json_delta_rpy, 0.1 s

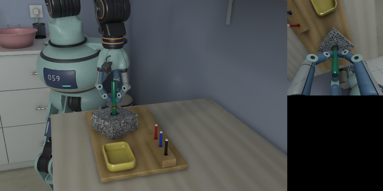R 371 333 119, 0 0 -100, -42 -91 0, 13, tips 0 -15 147, 13 7 147, -12 7 147. Base. Camera 1126 563 446, -91 -17 -38, -19 98 2

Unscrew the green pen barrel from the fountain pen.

{"arm": {"position": {"x": 0.0, "y": 0.0, "z": -1.1}, "grip": 0.00, "thumb": {"thumb_x": 0.0, "thumb_y": 1.3, "thumb_z": -0.8}, "index": {"index_x": -1.6, "index_y": -0.9, "index_z": -1.2}, "middle": {"middle_x": 0.6, "middle_y": -0.6, "middle_z": -1.3}}}
